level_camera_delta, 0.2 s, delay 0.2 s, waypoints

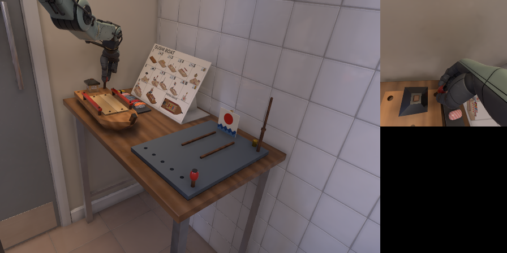R -386 428 1268, -12 98 -15, -13 14 98, 19, tips 20 37 148, 31 75 150, 7 75 149, -13 51 69. Base. Camera 1372, 5 46 89, 100 -10 0

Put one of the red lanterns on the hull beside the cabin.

R496506494500500500485t500505499i499496499m500499500r500500500 B500500500
